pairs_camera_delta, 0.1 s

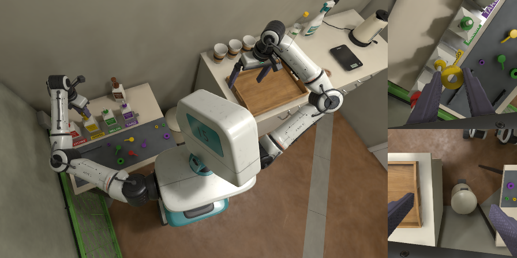R 221 -204 889, -12 39 92, -95 23 -22, 128. L -553 -79 1038, -10 39 92, 91 40 -7, 35. Base. Camera 1231, 12 -39 -91

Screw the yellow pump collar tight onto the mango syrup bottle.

R: position x=+0 y=+0 z=+0 | L: position x=-20 y=-13 z=-3 rotation rx=+1.0 ry=-3.6 rz=-6.7 grip=-6 | base forward=+0 left=+0 turn_left=+0.0
